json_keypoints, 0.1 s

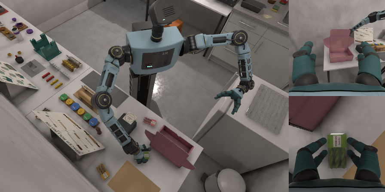R 546 -184 41, 11 41 -91, 97 -24 0, 48, tips 19 -32 131, 19 32 131, -19 35 131, -19 -34 131. L 453 349 338, 40 -91 -7, -91 -40 5, 112, tips 19 66 131, 19 -66 131, -19 -66 131, -19 66 131. Base. Camera 817 -349 1253, -50 21 -84, 29 96 7
{"right": {"points": [533.6, -232.7, 150.2, 513.3, -175.7, 41.2, 579.1, -192.1, 41.4], "thumb": [18.6, -32.0, 130.9], "index": [18.6, 32.0, 131.2], "middle": [-18.6, 35.0, 131.5], "ring": [-18.6, -33.8, 131.5]}, "left": {"points": [404.7, 458.6, 346.9, 392.6, 322.4, 341.6, 512.8, 375.6, 334.7], "thumb": [18.6, 66.1, 131.0], "index": [18.6, -66.2, 131.0], "middle": [-18.6, -66.2, 131.0], "ring": [-18.6, 66.2, 131.0]}, "base": [0.0, 0.0, 0.000]}

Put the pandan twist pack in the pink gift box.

{"right": {"points": [529.1, -244.8, 207.7, 508.6, -187.9, 98.6, 574.7, -204.4, 98.8], "thumb": [18.6, -32.2, 131.1], "index": [18.6, 32.7, 131.3], "middle": [-18.6, 28.9, 130.4], "ring": [-18.6, -27.8, 130.5]}, "left": {"points": [404.3, 458.6, 347.1, 392.2, 322.3, 341.7, 512.5, 375.6, 334.9]}, "base": [0.0, 0.1, 0.000]}
